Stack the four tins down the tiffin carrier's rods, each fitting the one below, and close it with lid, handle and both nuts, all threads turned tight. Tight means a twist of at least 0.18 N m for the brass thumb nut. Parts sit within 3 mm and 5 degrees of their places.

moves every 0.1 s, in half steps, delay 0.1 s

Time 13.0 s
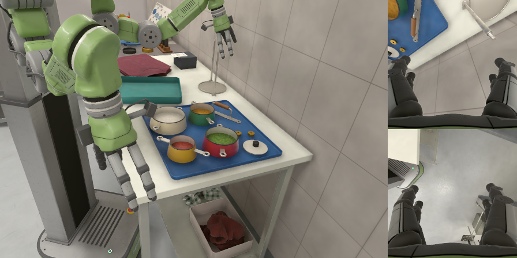C533 R472595349514599498560490420126t518426647i518574647m482574647r482426647e419564406 L547588548543590498518494598126t518586639i518414639m482414639r482586639e457575535

L517524399492488488500
L500522399493488495500
L479522401494488500500
L459520408494490504500
L444520415494492510500e466506473
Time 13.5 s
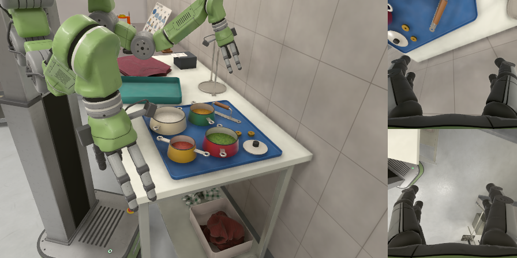C533 R472595349514599498560490420126t518426647i518574647m482574647r482426647e419564406 L545594522547588499507498600126t518586639i518414639m482414639r482586639e452581526

L431518425496492516500e465498479
L423518434495492517500
L420520442496492520500
L418520446496492520500
L419518450496492520500
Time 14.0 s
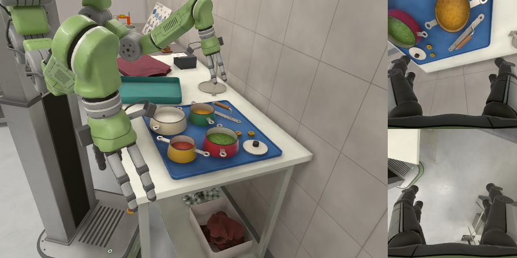C533 R472595349514599498559490420126t518426647i518574647m482574647r482426647e419564406 L528599506535594499499501600126t518586639i518414639m482414639r482586639e444581522

L417518456496492520500
L414518461498492521500
L413518465498492521500
L414518472499492519500
L415518476499492519500
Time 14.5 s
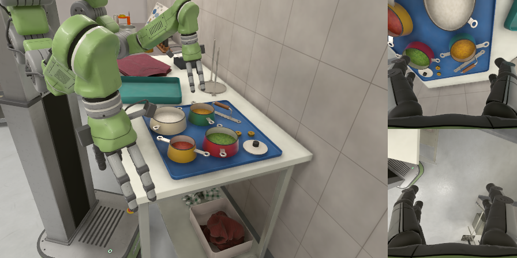C533 R472595349514599498559490420126t518426647i518574647m482574647r482426647e419564406 L503604494518598500490502600126t518586639i518414639m482414639r482586639e431580522

L415518481498490521500
L415520485498490521500
L422528490499492519500
L432536496500494517500
L457544500500496511500
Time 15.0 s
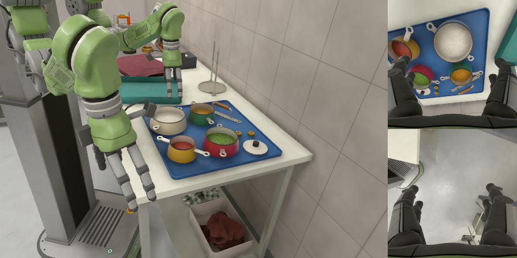C533 R472595349514599498560490420126t518426647i518574647m482574647r482426647e419564406 L483611490502600500482500598126t518586639i518414639m482414639r482586639e420578527

L480544501
L496528500
Le494476504
hold
Le494468504
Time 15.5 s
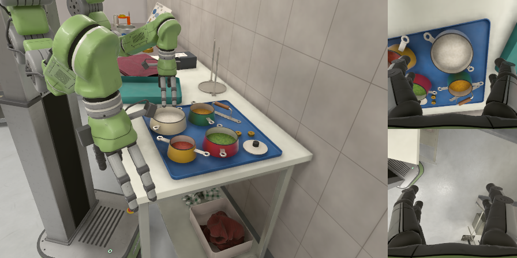C533 R472595349514599498560490420126t518426647i518574647m482574647r482426647e419564406 L481617490500600500482500598126t518586639i518414639m482414639r482586639e419582527

Le494468504
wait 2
L499500502
hold
L499508502
L499524502
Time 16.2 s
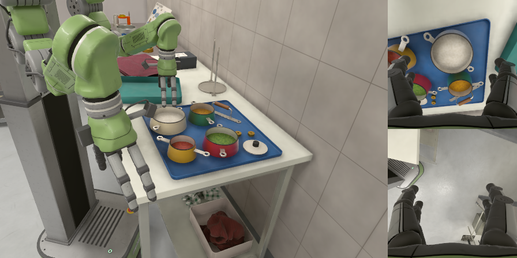C533 R472595349514599498560490420126t518426647i518574647m482574647r482426647e419564406 L481617490500600500482500598126t518586639i518414639m482414639r482586639e419582527

L499544502500498500500e495518502
L502558501e494518504
L502560501500498500500
L500550500500498500500
L500530500
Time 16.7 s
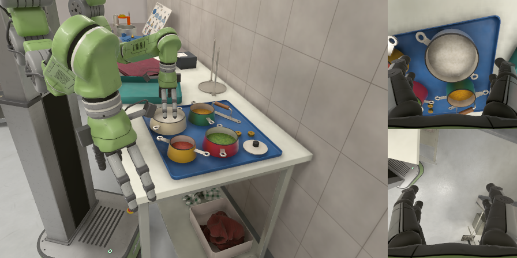C533 R472595349514599498560490420126t518426647i518574647m482574647r482426647e419564406 L481631489500600500480500598126t518586639i518414639m482414639r482586639e418588528

L497514501
hold
hold
hold
L499500502
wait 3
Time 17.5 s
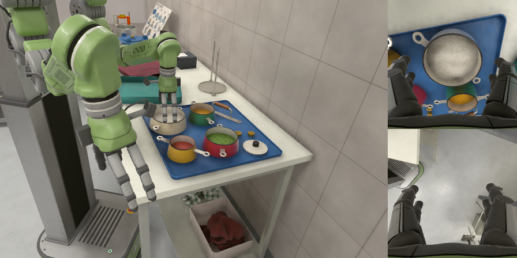C533 R472595349514599498560490420126t518426647i518574647m482574647r482426647e419564406 L481633489500600500480500598126t518586639i518414639m482414639r482586639e418589528

hold
hold
L499500504
L500500504
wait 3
L501510503t500495503i500504503m500504503r500494503
L506524502
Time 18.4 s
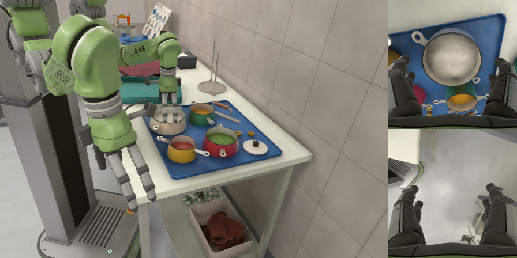C533 R472595349514599498560490420126t518426647i518574647m482574647r482426647e419564406 L481633490500600500480500598126t518586639i518414639m482414639r482586639e418590528

L506534502t500495503i500505503m500505503r500495503
L503536503498500499500t500497502i500506503m500506503r500497502
L499534502t500498502i500505503m500505503r500498502
L497528501t500498502r500497502
L497518501t500497502r500497502
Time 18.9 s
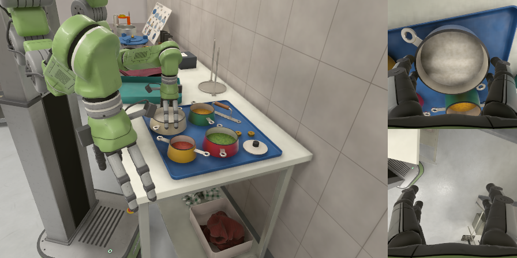C533 R472595349514599498560490420126t518426647i518574647m482574647r482426647e419564406 L483641490500600500480500598126t518580643i518421644m482421644r482580643e417593528

Lt500495501i500509503m500509503r500492503
Lt500489503i500520506m500520506r500481506
Lt500484505i500529507m500529507r500472507
Lt500474506i500543506m500542506r500457507
Lt500471507i500546506m500545506r500454507
Lt500471506r500454506
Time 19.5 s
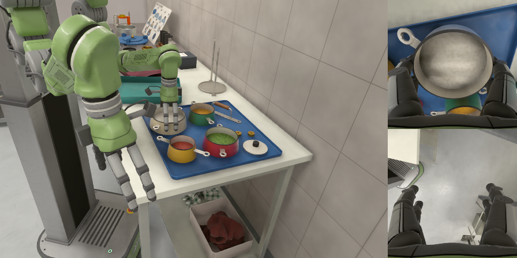C533 R472595349514599498559490420126t518426647i518574647m482574647r482426647e419564406 L483643490500600500480500598126t519575645i518426645m482427646r482575645e417593528

Li500546506m500545506r500454506
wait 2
L497482503t499473506i500545506m500544506r500456506
L497456503
L501422503t499474506i500543506m500542506r500458506
L506400502500498500500
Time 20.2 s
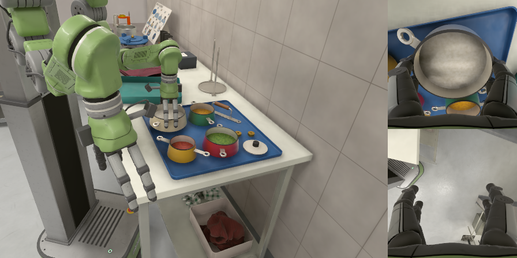C533 R472595349514599498560490420126t518426647i518574647m482574647r482426647e419564406 L483637490500600500480500598126t519575645i518426645m482427646r482575645e417592528

L519396506t499475506i500542506m500541506r500459506
L536402508500496500500
L554420515500494500500
L567438521500492500500
L571450527500492500500i500541506m500540506r500460507
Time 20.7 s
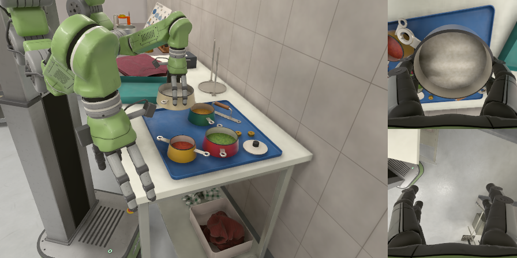C533 R472595349515599498559490420126t518426647i518574647m482574647r482426647e419564406 L493613493500600499476500597126t519575645i518426645m482427646r482575645e428578523

L572452531500490500500
Re500502500 L570452535500490500500e553448491
L570452541501492498500
L568452545501492498500
L569454549501492498500
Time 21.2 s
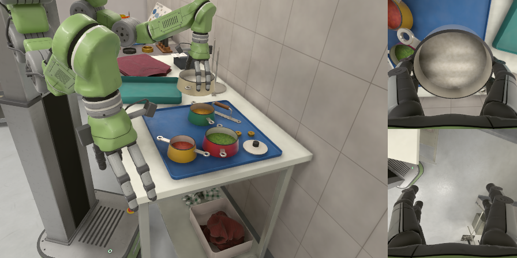C533 R472595349514599498560490420126t518426647i518574647m482574647r482426647e419564406 L512602502499600500468500595126t519575645i518426645m482427646r482575645e443565521

L570452552501492498500
L566454555501492498500
L564452560501490498500
L562452566501490498500
L560452570501492498500
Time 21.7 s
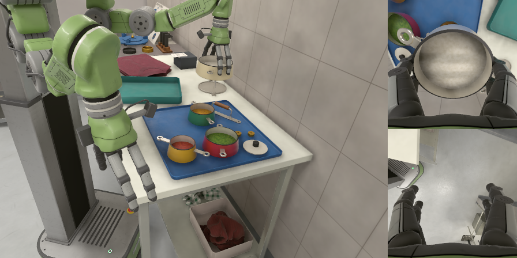C533 R472595349514599498560490420126t518426647i518574647m482574647r482426647e419564406 L530590516499600500461500592126t519575645i518426645m482427646r482575645e459554523

L557454573499492497500
L552458579499492497500
L545460587501490498500
L535466594501490498500
L524472600501490498500
